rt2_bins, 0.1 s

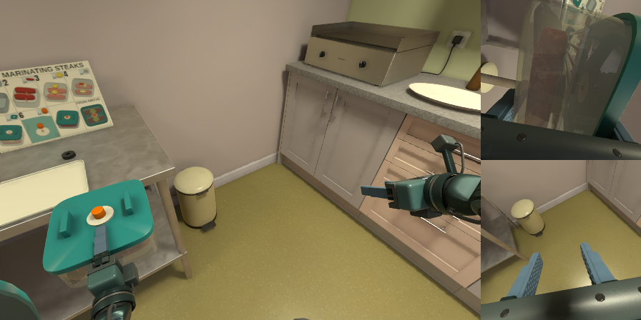R 535 -194 970, 66 39 -65, 49 -87 -3, 55. L 309 373 872, 74 67 -1, 0 1 100, 87. Base. Head 14 38. Camera 114 23 1327, 76 19 -61, 25 -97 0

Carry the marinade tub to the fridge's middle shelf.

0 128 128 128 128 128 128 127 113 130 121 128 128 124 67 128 128 128 128 128
